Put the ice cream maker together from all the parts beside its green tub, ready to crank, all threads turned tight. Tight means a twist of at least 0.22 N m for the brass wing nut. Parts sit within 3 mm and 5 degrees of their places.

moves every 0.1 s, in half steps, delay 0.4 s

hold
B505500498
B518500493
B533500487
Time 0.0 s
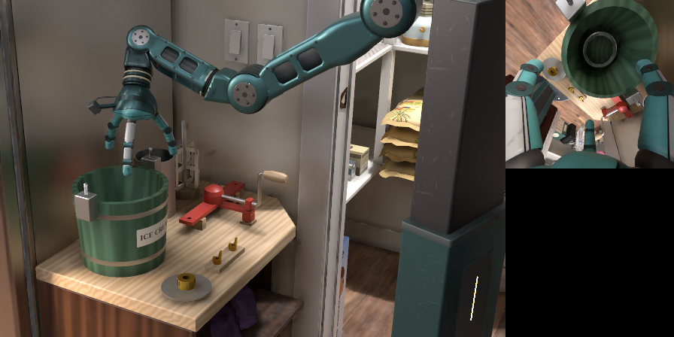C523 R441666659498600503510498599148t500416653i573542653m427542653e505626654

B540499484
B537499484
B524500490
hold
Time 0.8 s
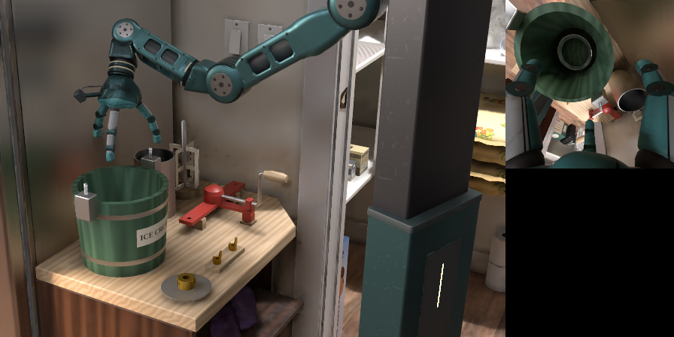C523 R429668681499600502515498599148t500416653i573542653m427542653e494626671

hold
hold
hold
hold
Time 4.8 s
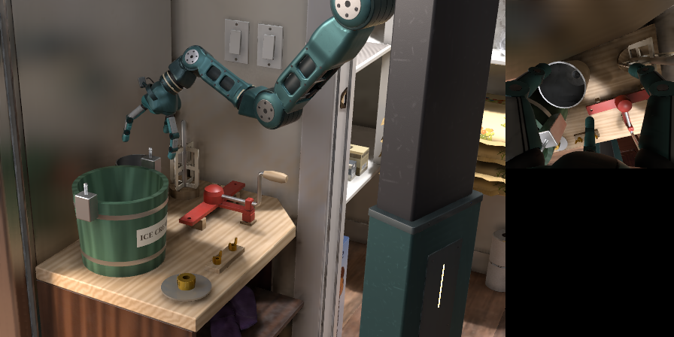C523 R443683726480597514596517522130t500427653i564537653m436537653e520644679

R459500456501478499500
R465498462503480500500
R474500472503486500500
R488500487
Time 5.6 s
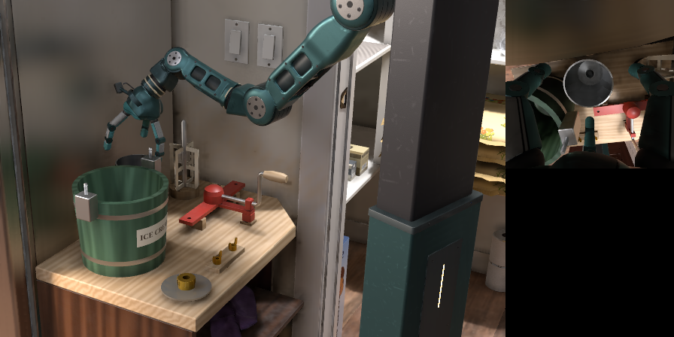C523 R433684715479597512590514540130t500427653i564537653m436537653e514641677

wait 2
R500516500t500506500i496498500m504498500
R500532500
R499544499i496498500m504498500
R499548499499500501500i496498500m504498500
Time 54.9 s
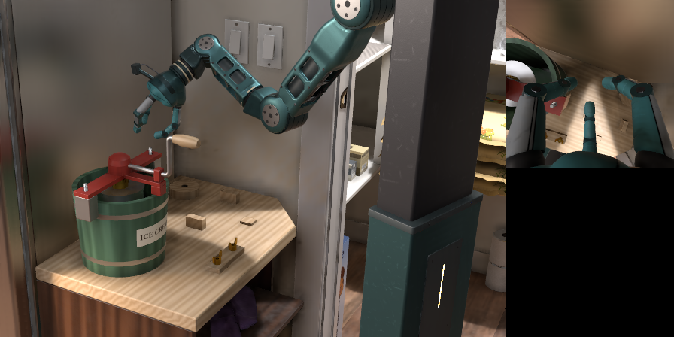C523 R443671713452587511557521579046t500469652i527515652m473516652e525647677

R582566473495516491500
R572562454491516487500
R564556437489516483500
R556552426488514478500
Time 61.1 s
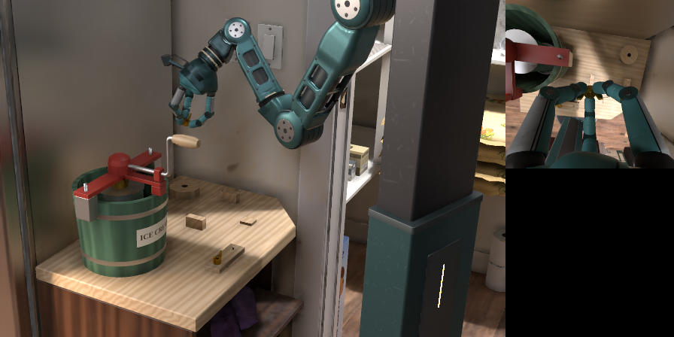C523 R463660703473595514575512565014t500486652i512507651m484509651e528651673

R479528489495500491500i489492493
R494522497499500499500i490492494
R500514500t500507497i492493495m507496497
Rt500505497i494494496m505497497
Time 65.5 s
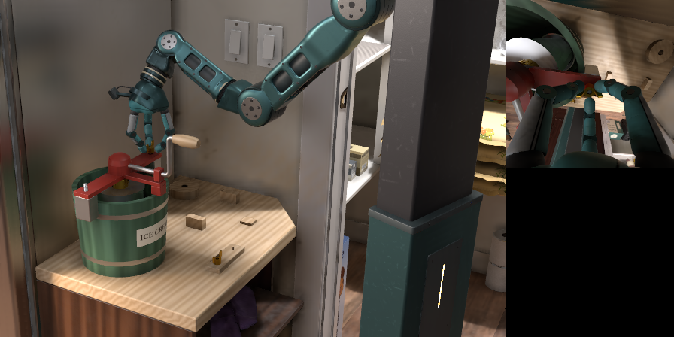C523 R444675694500600500575500566025t500480652i517510652m480511651e511640674

hold
R504498507
R508494520
R510494529
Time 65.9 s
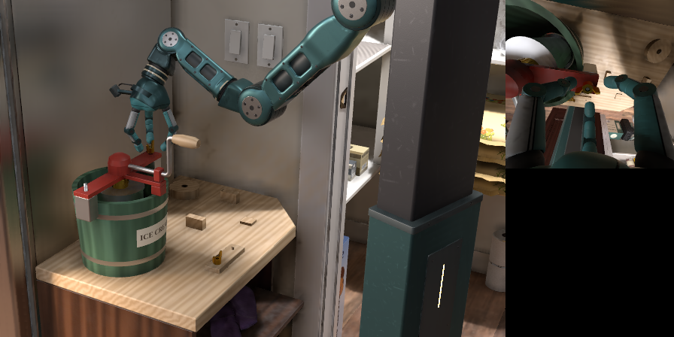C523 R445674695500600500575500566049t500468652i529517652m472516652e511640674

R509498533
R512500533
R519500526
R528500515
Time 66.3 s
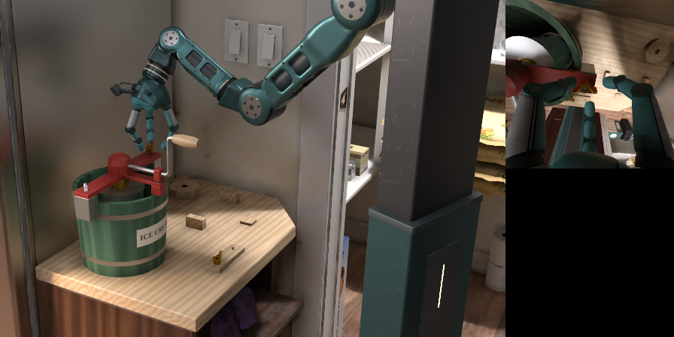C523 R446673697500600500575500566047t500468652i528516653m473516652e511640675

R532500505
R533500494501500499500t500502500
R532500481t500503500
R522500471
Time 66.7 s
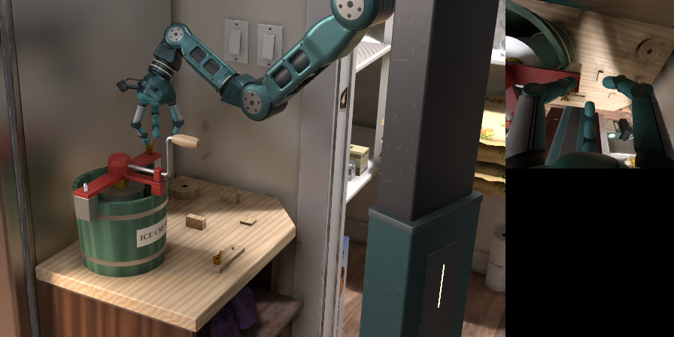C523 R448673703500600499575501566047t500468652i528516653m473516652e512639679

R508500465t500501500
R494500464
R483502470
R472502479t500498500
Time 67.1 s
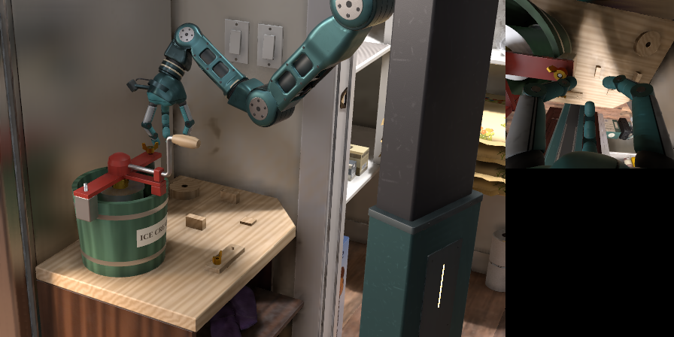C523 R455673703500600500575500566046t500469653i528516653m473516652e516643677

R468502489t500497501
R467500503t500496501
R468500513t500495501
R475500523t500495501
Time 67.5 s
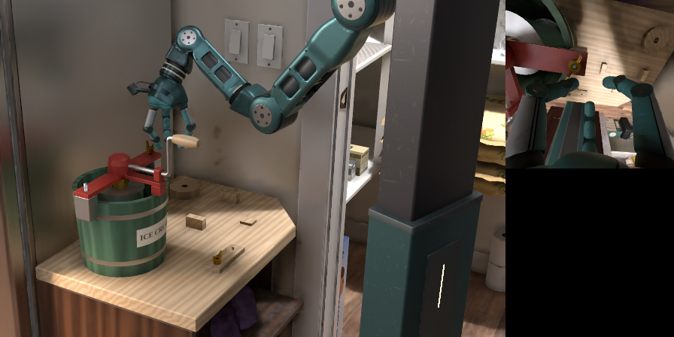C523 R455673696500600500575500566044t500472652i528516653m473516652e517645674

R485500531t500496501
R497500535
R512500536
R523500528
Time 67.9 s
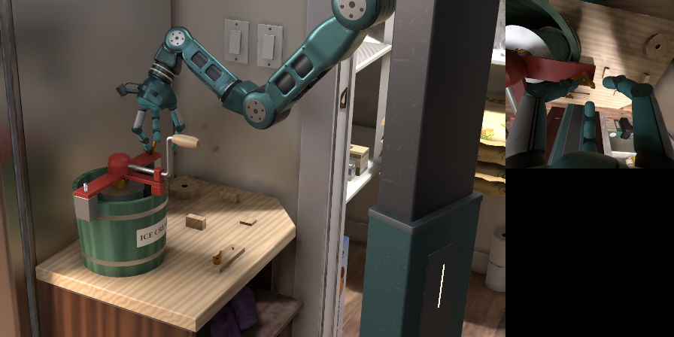C523 R448673695500600500575500566045t500470652i528516653m473516652e512641674

R532500517t500504499
R535500505t500506499
R537500493t500508498
R533502477t500507498
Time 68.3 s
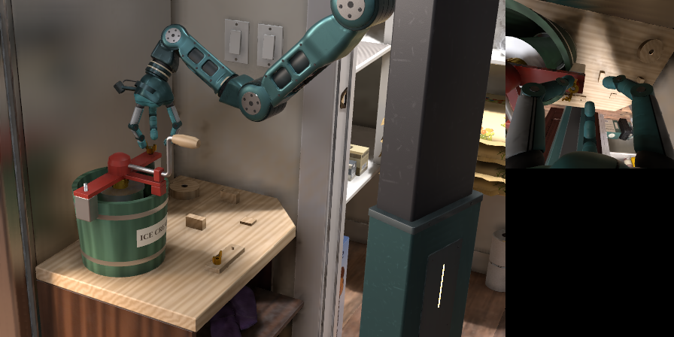C523 R447673702500600500575500567050t500464654i528516653m473516652e511639678

R524500470t500505498
R508500465
R494502464
R478502471t500498501
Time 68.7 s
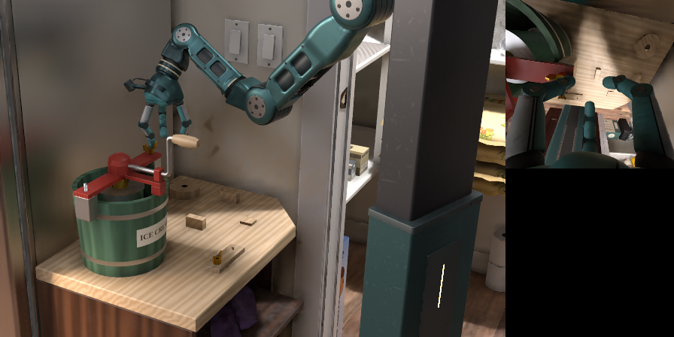C523 R453673704500600500575500566048t500467653i528516653m473516652e515642678

R471502481t500496502
R468500492t500495502
R466500504t500494502
R470500515t500494502
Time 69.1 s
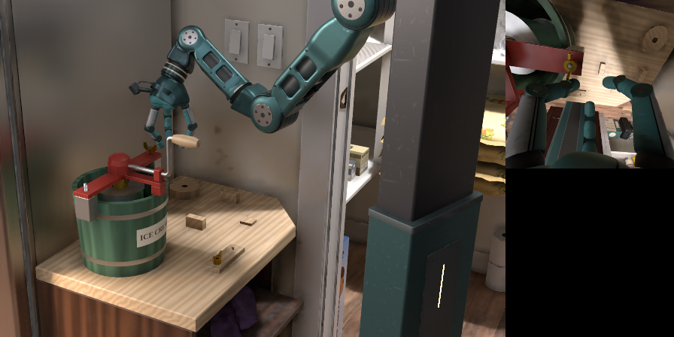C523 R456673697500600500575500566043t500474650i528516653m473516652e517645674

R478500526t500494502
R488500534
R500500535
R514502533
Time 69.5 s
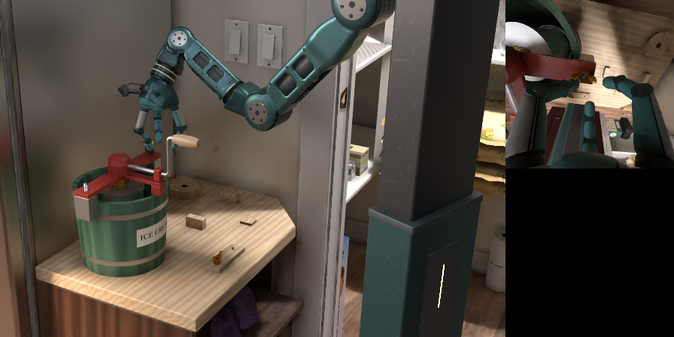C523 R449673695500600500575500566044t500472652i528516653m473516652e513642674

R526500528t500503499
R532500514t500505499
R537500501t500507498
R536502488t500508498
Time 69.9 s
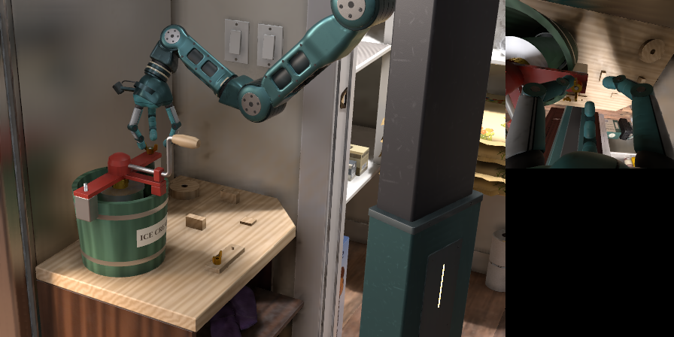C523 R447673700500600500575500567049t500464654i528516653m473516652e511639677

R531502477t500507498
R519500468
R507500463
R490502466
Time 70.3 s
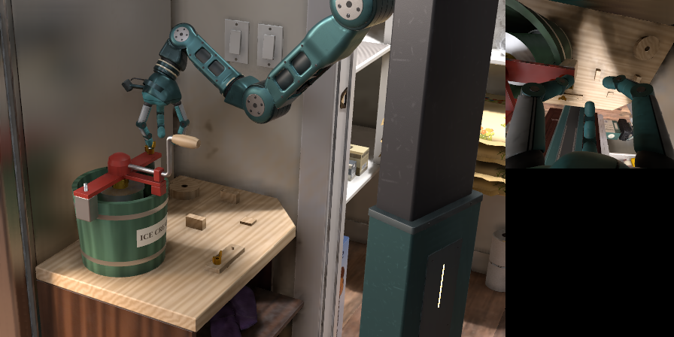C523 R452673704499600500575500566049t500464654i528516653m473516652e514641678

R477502472t500497501
R471502483t500496501
R468500495t500495501
R466500507t500494502
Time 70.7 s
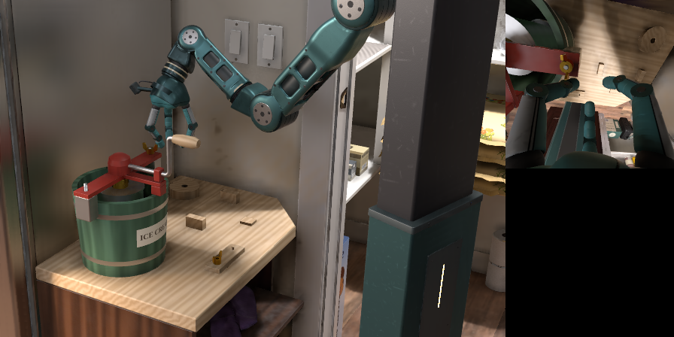C523 R456673698500600500575500566044t500473651i528516653m473516652e517645675

R470500517t500494502
R479500528t500495502
R492500535t500496501
R504500534
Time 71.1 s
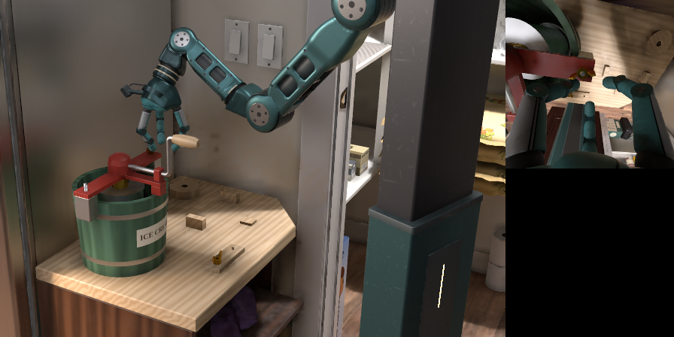C523 R451673695500600500575500566044t500473651i528516653m473516652e514643673

R516500532t500501499
R526500525t500503499
R534500512t500506499
R537500498t500507498
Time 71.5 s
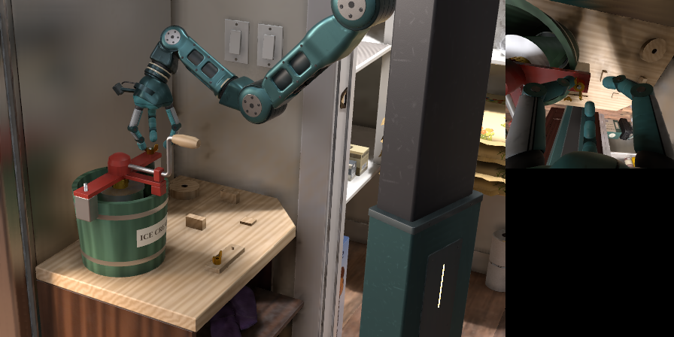C523 R446673699500600500575500567049t500465654i528516653m473516652e511639677

R536502486t500508498
R528502474t500507498
R517502465
R503500465
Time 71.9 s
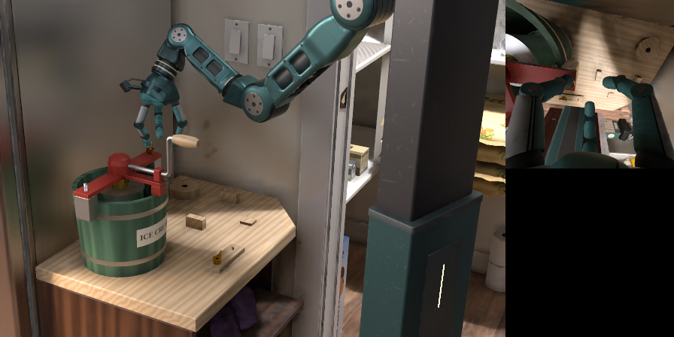C523 R450673704499600500575500566051t500462654i528516653m473516652e513640679

R488500467t500499501
R477500475t500497501
R469502485t500495502
R468502497t500494502
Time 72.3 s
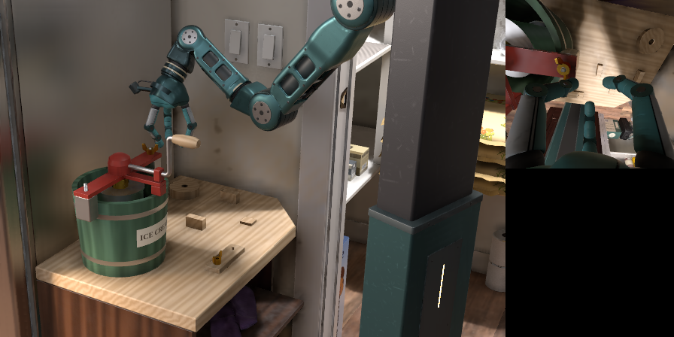C523 R456674700500600500575500566044t500472651i528516653m473516652e517644675

R467502509t500494502
R472502520t500494502
R479500530t500495501
R492500535
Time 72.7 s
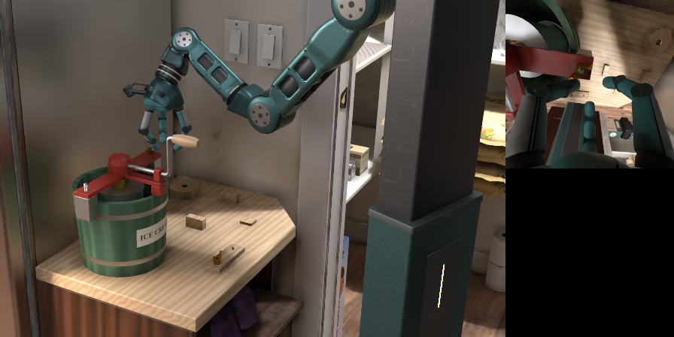C523 R452674695500600500575500566043t500474651i528516653m473516652e515644673

R506500536
R520500530
R530500521t500503499
R532500511t500505499
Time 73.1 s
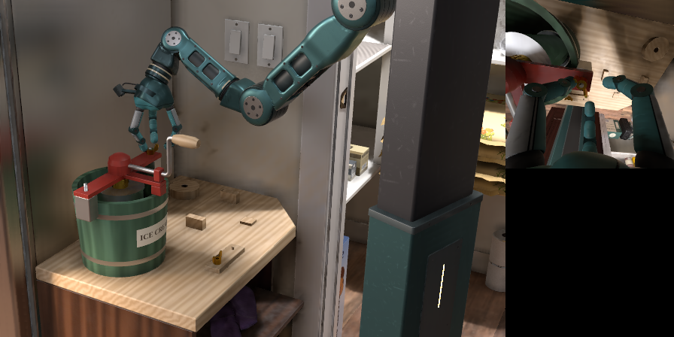C523 R447674698500600500575500567048t500467653i528516653m473516652e511640676

R527500502t500507499
R521500496t500509498
Rt500510498
Rt500511498
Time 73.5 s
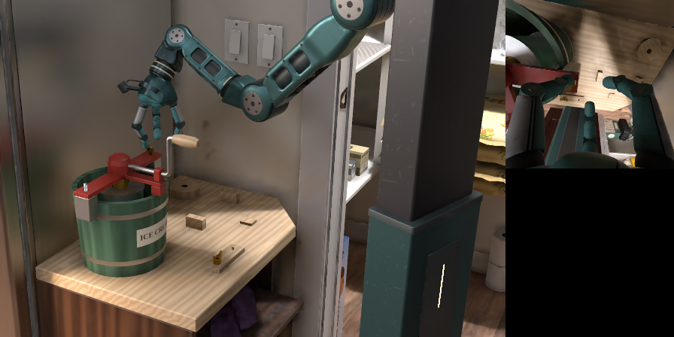C523 R449674703500600500575500566051t500462654i528516653m473516652e513640678

Rt500512497
Rt500512497
Rt500509497
Rt500505498
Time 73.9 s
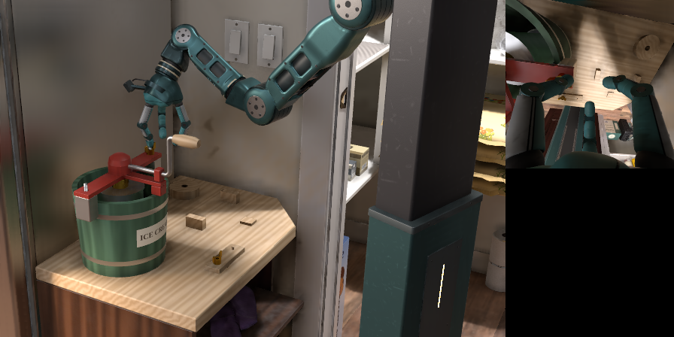C523 R452674704499600501575500566051t500462654i528516653m473516652e514641678

R500500497t500503501i496497500m504498500
R490498498t500501502i491495500m509495500
R487490498i491495500
R492480500t500502501i495497500m504498500
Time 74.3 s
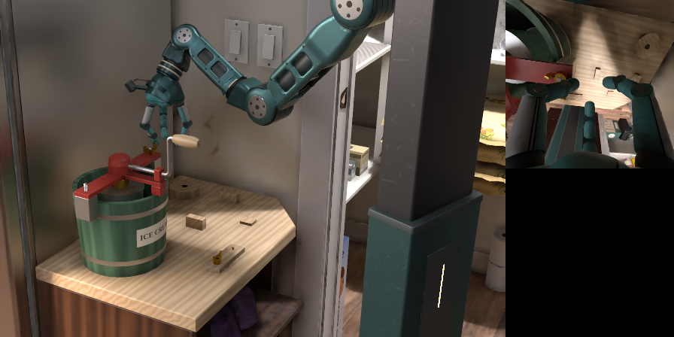C523 R453674704500600500575500566043t500474651i528516653m473516652e515641678

R495478491500494500500t500501500i498499499m501499499
R490486471500482500500t500507497i491495495m509495496
R485496457500472500500t500501500i498499500m501500500
R482500454500468500500t500505499i493496498m506496498
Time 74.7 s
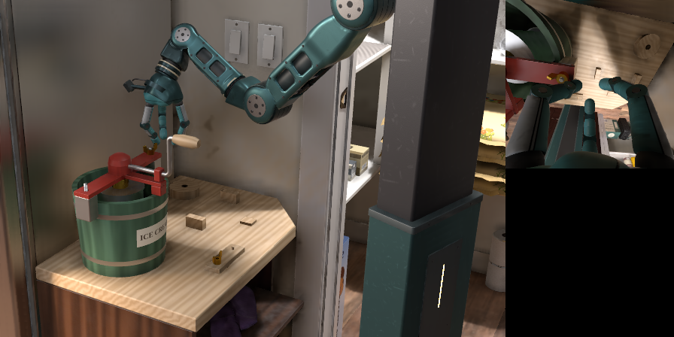C523 R452673704500600500575500566031t500477652i521512653m480512652e514640679

R484504463500472500500t500508497i489494495m510494495
R491512481t500498501i503502501m498501501
R499518496i507504503m494503503
R501522501
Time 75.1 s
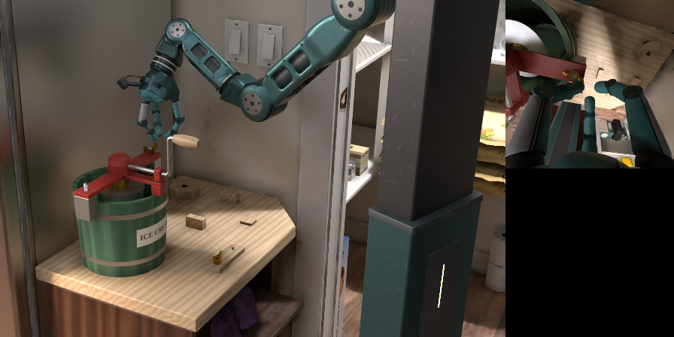C523 R449670699500600500567500575018t500482651i515508650m485509650e511639677

R503522500499508499500i508505505
R503520497499526499500i510506506
R503520497497542497500i512507507
R502520496497548497500i513507508
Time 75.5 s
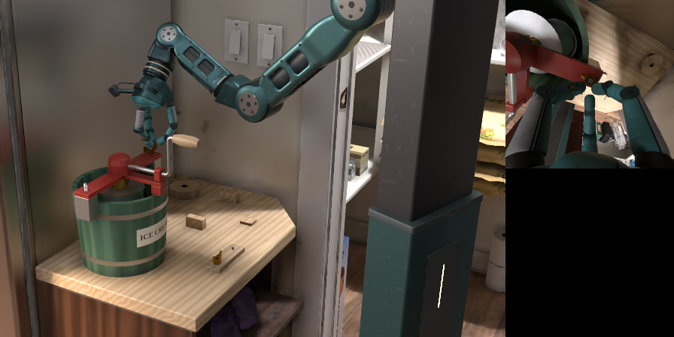C523 R447671694500600501557500582015t500482651i511506648m486508650e509639675

R503520494497546497500i514508508
R504520496497546497500i515509509
R504522496497548497500i515509509
R503524497497548497500i516509509
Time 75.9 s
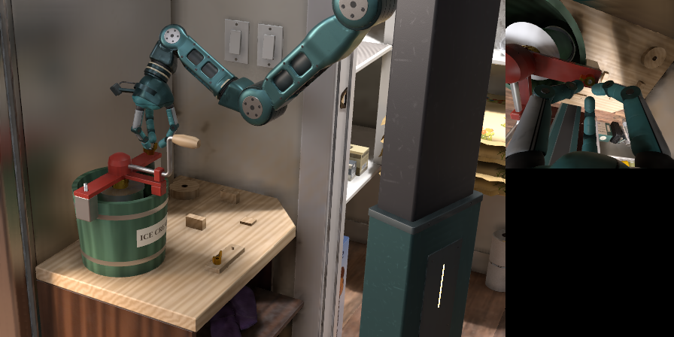C523 R447672694499600501570500572019t500480652i511506648m483510652e511641674

R504524499497548497500i516510509
R504524499497548497500i517510509
R504526499496548496500i518510508
R503526500494548497500t500499501
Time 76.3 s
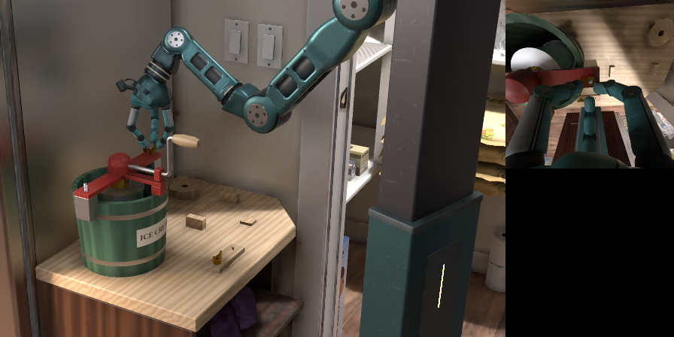C523 R446671692499600501589501545021t500480652i514508649m483510652e513644671

R506528500496546498500i518511508
R506528500497538497500
R504528499497524497500i519511508
R504530499494512497500t500501499
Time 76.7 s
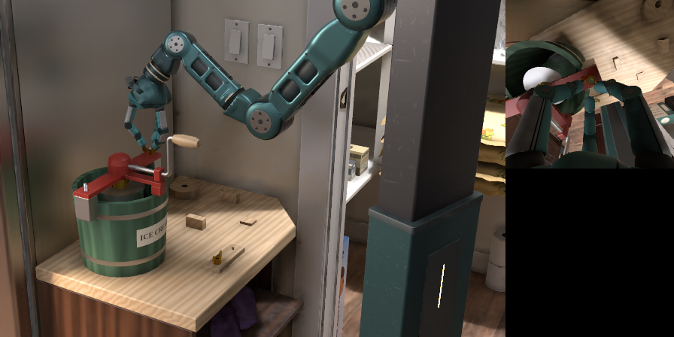C523 R445671692499600502599501513021t500480652i515509651m483510652e514646667

R506530497
hold
Ri518511507
R507526499
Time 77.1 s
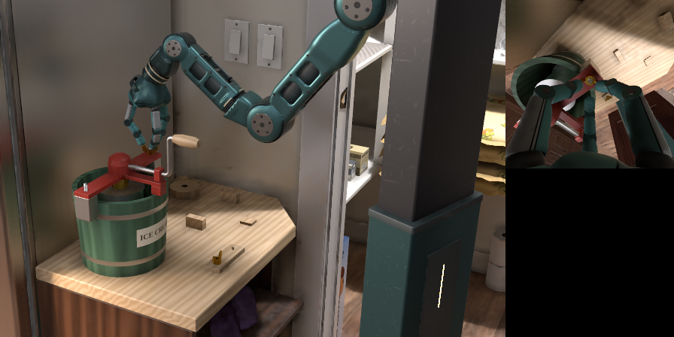C523 R445671692499600502599502487024t500479653i517510652m483510652e515647665

R507514499e513492496
R507496499i519511506e513474496
R506482500i517510505e511464498
R503470503i496498498e504466499
